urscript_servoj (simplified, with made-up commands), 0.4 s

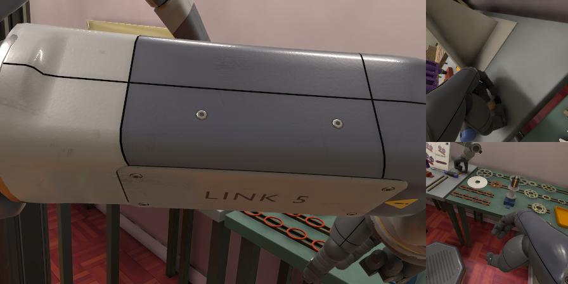R joints 95 54 -92 94 98 -79 -36, 355 -279 178, -31 36 -88, 76 65 0, 34, tips 15 22 124, 24 71 125, 6 72 126, -10 41 66, -21 40 59. L joints 21 47 -42 26 4 -95 118, 480 385 -3, -17 -9 -98, 49 -87 0, 9, tips 18 -30 106, 18 -64 107, 6 -44 74, -10 -40 66, -21 -39 60. Torso joints 694. Base. Camera 202 -576 390, 8 95 -30, 99 -5 9
right: servoj([1.6621, 0.9369, -1.6046, 1.6452, 1.7026, -1.3745, -0.6248])
right: rq_move(164)
right: set_thumb([0.015, 0.022, 0.124])
right: set_index([0.024, 0.071, 0.125])
right: set_middle([0.006, 0.072, 0.126])
right: set_ring([-0.010, 0.041, 0.066])
right: set_little([-0.021, 0.040, 0.059])
left: servoj([0.3650, 0.8218, -0.7375, 0.4552, 0.0706, -1.6606, 2.0558])
left: rq_move(231)
left: set_thumb([0.018, -0.030, 0.106])
left: set_index([0.018, -0.064, 0.107])
left: set_middle([0.006, -0.044, 0.074])
left: set_ring([-0.010, -0.040, 0.066])
left: set_little([-0.021, -0.039, 0.060])
set_torso([0.694])
set_base([0.000, 0.000, 0.0000])

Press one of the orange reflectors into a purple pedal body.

right: servoj([1.6575, 0.9374, -1.6032, 1.6424, 1.7028, -1.3740, -0.6234])
right: rq_move(163)
right: set_thumb([0.015, 0.021, 0.124])
right: set_ring([-0.010, 0.041, 0.065])
left: servoj([0.3544, 0.8268, -0.7339, 0.4305, 0.0753, -1.6434, 2.0576])
left: rq_move(249)
left: set_thumb([0.018, -0.034, 0.106])
left: set_index([0.018, -0.057, 0.108])
set_base([0.000, 0.000, 0.0001])
